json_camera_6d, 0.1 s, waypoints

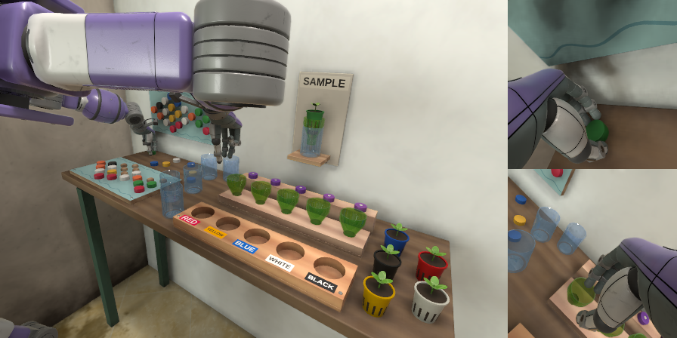R -81 -37 697, -3 93 36, 32 -33 89, 32, tips 15 23 124, 23 71 126, 6 70 125, -10 40 66. L -468 -84 1194, 1 91 42, 10 41 -90, 30, tips 15 -24 125, 24 -69 125, 6 -69 125, -10 -40 66. Base. Camera 1189, 4 -93 -36
{"right": {"position": [-0.081, -0.037, 0.697], "rotation": [-0.947, -0.145, 0.286, 0.319, -0.332, 0.888], "gripper": 0.032, "thumb": [0.015, 0.023, 0.124], "index": [0.023, 0.071, 0.126], "middle": [0.006, 0.070, 0.125], "ring": [-0.010, 0.040, 0.066]}, "left": {"position": [-0.468, -0.084, 1.194], "rotation": [0.995, -0.048, 0.090, 0.101, 0.413, -0.905], "gripper": 0.030, "thumb": [0.015, -0.024, 0.125], "index": [0.024, -0.069, 0.125], "middle": [0.006, -0.069, 0.125], "ring": [-0.010, -0.040, 0.066]}, "base": [0.000, 0.000, 0.000]}

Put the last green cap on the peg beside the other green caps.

{"right": {"position": [-0.082, -0.036, 0.696], "rotation": [-0.947, -0.145, 0.286, 0.319, -0.332, 0.888], "gripper": 0.032, "thumb": [0.017, 0.023, 0.126], "index": [0.024, 0.071, 0.126], "middle": [0.006, 0.069, 0.125], "ring": [-0.010, 0.040, 0.066]}, "left": {"position": [-0.468, -0.083, 1.194], "rotation": [0.995, -0.048, 0.089, 0.100, 0.418, -0.903], "gripper": 0.016, "thumb": [0.016, -0.036, 0.122], "index": [0.023, -0.064, 0.124], "middle": [0.006, -0.064, 0.123], "ring": [-0.010, -0.040, 0.063]}, "base": [0.000, 0.000, 0.000]}
